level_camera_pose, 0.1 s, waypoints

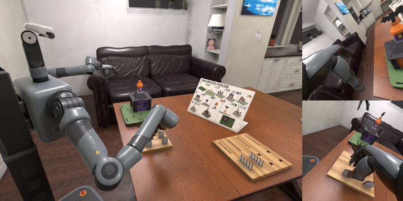R -8 575 766, -26 97 2, -30 -10 95, 22, tips 17 27 124, 25 66 125, 6 66 125, -13 40 66. L -320 400 1340, 23 94 25, -63 34 -69, 96, tips 17 13 122, 29 -106 123, 6 -107 125, -18 -107 121. Base. Camera 673, 0 42 91, 100 -1 0
R498644442474597502470490595022t500500500i500500500m500500500r500500500 L420600585523594525437534431096t500500500i500500500m500500500r500500500 B500500500

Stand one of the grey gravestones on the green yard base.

R498645441474597503470490595018t500502500i500499500r500501499 L420600585523594525437533430096 B499500500
